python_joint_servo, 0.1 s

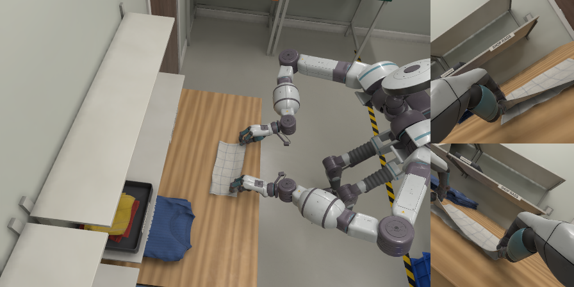R joints 104 50 -88 124 -4 -81 92, 787 -155 818, 59 -8 -80, 80 -12 60, 0, tips 18 50 154, 29 62 155, 6 61 154. L joints 126 47 -111 103 -6 -32 102, 902 103 819, 54 -23 -81, -74 31 -59, 0, tips 20 -53 151, 30 -68 155, 6 -68 153. Torso joints 292. Base. Camera 1257 766 2194, -19 -55 -81, -97 23 7
right.servo_j([1.812, 0.877, -1.539, 2.156, -0.068, -1.416, 1.613])
right.gripper.move(0.000)
right.move_thumb(0.018, 0.050, 0.154)
right.move_index(0.029, 0.062, 0.155)
right.move_middle(0.006, 0.061, 0.154)
left.servo_j([2.191, 0.817, -1.934, 1.794, -0.098, -0.561, 1.780])
left.gripper.move(0.000)
left.move_thumb(0.020, -0.053, 0.151)
left.move_index(0.030, -0.068, 0.155)
left.move_middle(0.006, -0.068, 0.153)
torso.move(0.292)
base.move(0.000, 0.000, 0.000)

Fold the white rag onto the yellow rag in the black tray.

right.servo_j([1.813, 0.878, -1.538, 2.159, -0.066, -1.418, 1.611])
right.move_thumb(0.021, 0.051, 0.153)
right.move_index(0.030, 0.064, 0.154)
right.move_middle(0.006, 0.065, 0.155)
left.servo_j([2.193, 0.817, -1.935, 1.794, -0.095, -0.560, 1.779])
left.gripper.move(0.007)
left.move_thumb(0.021, -0.044, 0.154)
left.move_index(0.030, -0.072, 0.155)
left.move_middle(0.006, -0.072, 0.155)
